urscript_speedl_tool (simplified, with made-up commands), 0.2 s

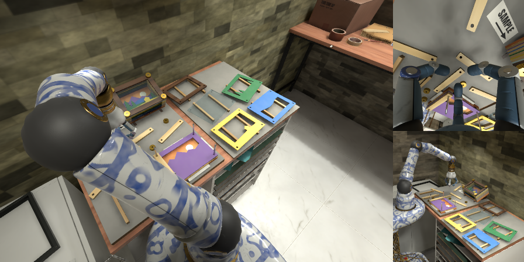R -282 564 438, 0 100 0, 58 0 82, 38, tips 0 -26 132, 24 13 132, -23 13 133. Base. Camera 663, 0 77 64, 100 0 0

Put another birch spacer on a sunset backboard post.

speedl(in_tool([0.214, -0.028, 0.076, -0.01, -0.06, -0.25]), a=5)
rq_move(187)
set_thumb([0.000, 0.000, 0.000])
set_index([0.000, 0.000, 0.000])
set_middle([0.000, 0.000, 0.000])
set_base([0.000, 0.000, 0.00])
